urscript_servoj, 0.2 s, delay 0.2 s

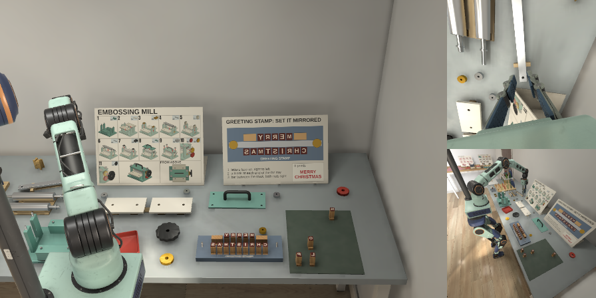R joints -24 61 -2 55 2 64 88, 638 260 874, 0 0 -100, 91 41 0, 30. Torso joints 357. Base. Camera -854 -426 2015, 81 7 -58, 5 -100 -4
servoj([-0.4165, 1.0666, -0.0286, 0.9552, 0.0306, 1.1230, 1.5388])
rq_move(200)
set_torso([0.357])
set_base([0.000, 0.000, 0.0000])

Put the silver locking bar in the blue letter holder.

servoj([-0.4297, 1.0848, -0.0642, 0.9455, 0.0672, 1.1113, 1.7057])
